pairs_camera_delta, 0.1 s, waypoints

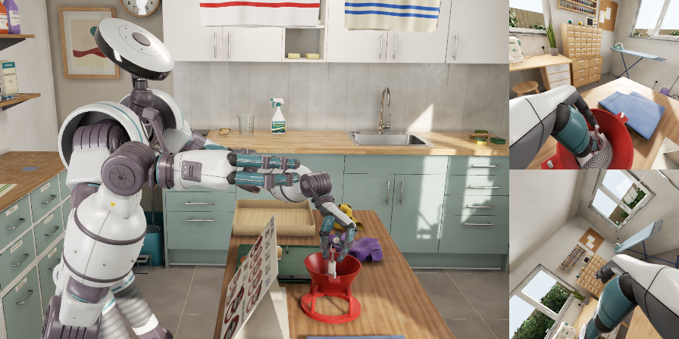R 25 -15 907, 87 -6 50, 50 20 -84, 119, tips 21 -14 152, 30 130 154, 6 130 155. L 242 259 1508, -26 92 -29, -90 -12 41, 12, tips 22 -35 154, 24 -78 155, 9 -55 79. Base. Camera 1612, 1 -97 -26

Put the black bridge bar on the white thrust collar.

R: position x=-1 y=+0 z=+0 rotation rx=+0.1 ry=+0.2 rz=-0.1 | L: position x=+0 y=-67 z=-17 rotation rx=-0.6 ry=+0.0 rz=+0.0 grip=+13 thumb thumb_x=+0 thumb_y=+7 thumb_z=-1 index index_x=-1 index_y=-10 index_z=-1 middle middle_x=-1 middle_y=+0 middle_z=+13 | base forward=+0 left=+0 turn_left=+0.0
